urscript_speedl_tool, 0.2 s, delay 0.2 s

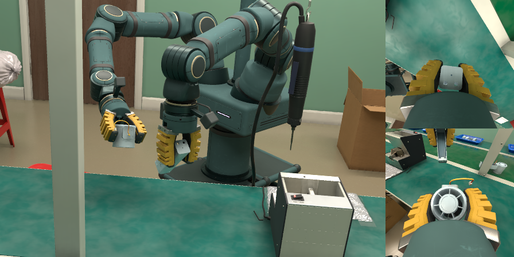R -128 490 1126, 41 34 -85, -84 -22 -49, 51. L 0 454 946, 0 100 -9, -84 -5 -54, 27. Camera 615, 3 38 93, 100 -7 0

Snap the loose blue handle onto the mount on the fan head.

speedl(in_tool([0.000, 0.000, 0.000, 0.00, 0.00, 0.00]), a=5) # right
rq_move(133) # right
speedl(in_tool([-0.098, 0.042, -0.018, -0.13, -0.66, 0.21]), a=5) # left
rq_move(240) # left
